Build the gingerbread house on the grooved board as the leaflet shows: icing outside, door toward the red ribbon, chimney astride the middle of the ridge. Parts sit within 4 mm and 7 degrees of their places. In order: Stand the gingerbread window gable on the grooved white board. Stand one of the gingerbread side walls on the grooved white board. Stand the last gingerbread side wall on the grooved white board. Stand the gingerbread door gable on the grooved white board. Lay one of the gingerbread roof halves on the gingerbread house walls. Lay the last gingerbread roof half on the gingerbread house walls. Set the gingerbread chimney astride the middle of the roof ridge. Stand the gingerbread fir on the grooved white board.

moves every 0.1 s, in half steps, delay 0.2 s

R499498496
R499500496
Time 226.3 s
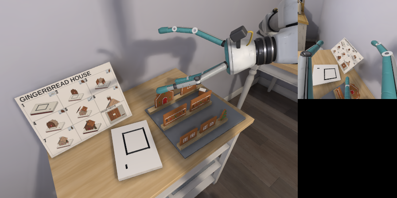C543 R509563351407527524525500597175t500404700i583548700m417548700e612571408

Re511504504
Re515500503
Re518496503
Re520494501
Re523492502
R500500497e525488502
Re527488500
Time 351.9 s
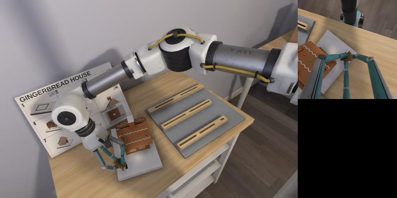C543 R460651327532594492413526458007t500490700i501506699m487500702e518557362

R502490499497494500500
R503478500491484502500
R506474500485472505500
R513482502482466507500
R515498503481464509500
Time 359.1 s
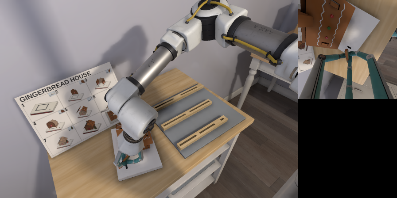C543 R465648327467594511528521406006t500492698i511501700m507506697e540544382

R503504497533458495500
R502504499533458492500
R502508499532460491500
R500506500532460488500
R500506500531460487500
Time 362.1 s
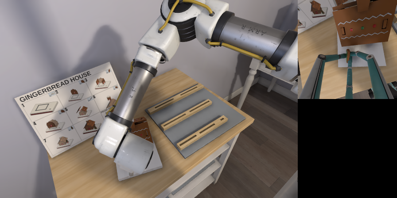C543 R466656331475589538589537474005t500493697i511503701m506507697e519535362

R485500497507498481500
R486502491512500484500
R490504485521500487500
R496508483524500495500
R498508483526500499500t499521491e460524445
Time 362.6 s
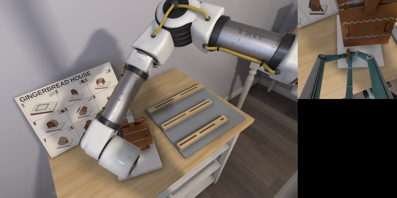C543 R465656330485589544593528476006t500493697i511503701m506507697e515537356

R501506486518500503500e474520464
Re487514482
hold
hold
hold
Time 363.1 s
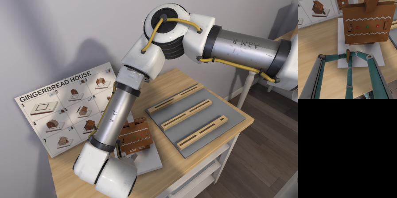C543 R465657329485583553593530480006t500493697i511503701m506507697e509539349

hold
R500502497501500502500e500512503
R502506496504500502500e500526506
R502508496e500530506
R500508497e502530509
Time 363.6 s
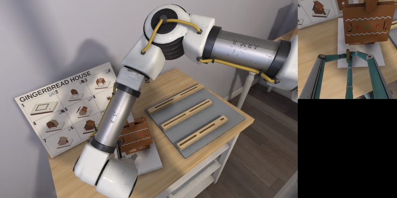C543 R465658329484583554593531480006t500493697i511503701m506507697e509541349

R500506497e503532513
R500504497e507530518
hold
hold
hold
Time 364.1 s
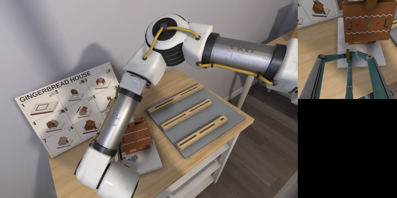C543 R465659329484582555593531480006t500493697i511503701m507507697e510546351

hold
R502502499502494496500t499511496i487495496m508490495
R502504499502486490500t500499500i500500501m500500501
R500504500504476483500i501500500m499500500
R500502500507468478500t500499500i501501500m498500500e501506504
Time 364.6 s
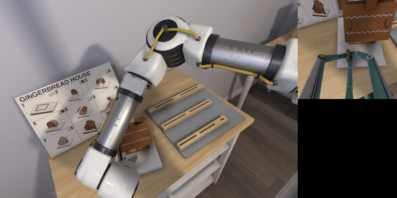C543 R465659329484582555594530483008t500492697i512503702m506508697e510546352

R501500502507462475500t500499500i501501499m498500500e506512510
R501498502509460474500t500498500i501501499m498501500
R501496502509460474500t500490501i506506499m486504501
R500496500507462475500t500484501i508508498m481504501
R499496498506468479500t500489501i504505499m483502502
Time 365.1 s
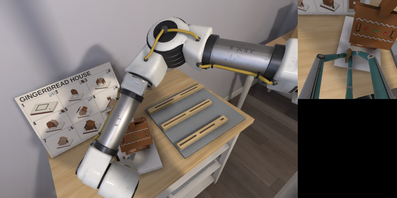C543 R465659329484582555599515507014t500486698i516506701m500510698e510547352

R500498497504476483500t500498500i500501499m490500501
Rt500503501m496499501
Rm498499500
Ri499500500
hold
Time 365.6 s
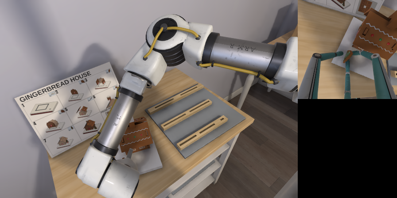C543 R465659329484582555597504523030t500478700i520510699m482511699e510546351

hold
R504486499488496508500t500495500i504503500m495503500
R507474499476492515500t500490500i508505500m491505500
R513458499464490523500
R514450498460488527500
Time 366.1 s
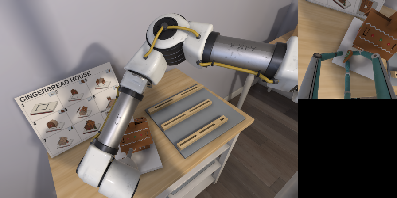C543 R465658329481584551597507524041t500473700i523513699m477514699e513544355

R517442496458488528500
R518434493460488527500
R522424489460488527500
R522412486463488527500
R527398476469492522500
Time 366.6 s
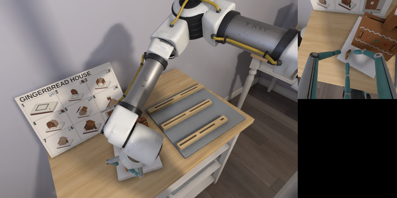C543 R467647327462589525591532526050t500468700i527515699m473516699e532536375

R529388469479494516500e584446539
R525390465497500500500e529426496
R520402465514504488500e480414459
R509420468527508479500
R503438476530508477500
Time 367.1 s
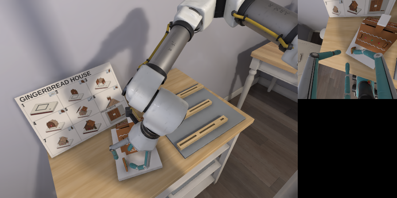C543 R472627322454588513587542525050t500468700i527515699m473516699e544525380

R503460485522506483500
hold
R503490497505502496500
hold
hold
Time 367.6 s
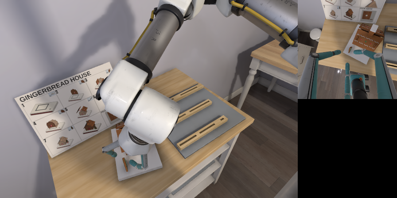C543 R473619319464589527592529526050t500468700i527515699m473516699e536516371

hold
hold
hold
hold
hold
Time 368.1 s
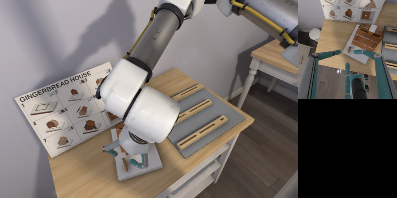C543 R473619320464589527592529526050t500468700i527515699m473516699e536516371

hold
hold
hold
hold
hold
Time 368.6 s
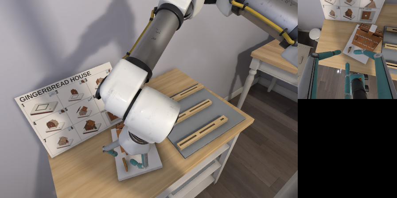C543 R473619320464589527592529526050t500468700i527515699m473516699e536516371

done
